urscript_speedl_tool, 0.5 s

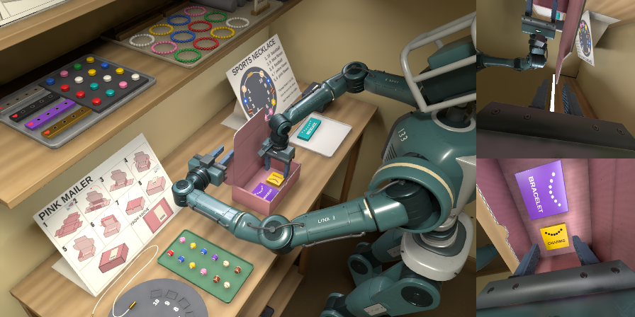R 146 1043 1106, 1 100 -1, -84 1 55, 64. L -35 843 978, 54 -1 84, -84 -1 54, 28. Base. Camera 1098, 0 66 75, 100 0 0

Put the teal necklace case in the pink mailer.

speedl(in_tool([-0.157, -0.022, -0.123, -0.01, 0.00, -0.02]), a=5) # right
rq_move(106) # right
speedl(in_tool([0.000, 0.000, 0.000, 0.00, 0.00, 0.00]), a=5) # left
rq_move(191) # left
set_base([0.000, 0.000, 0.000])
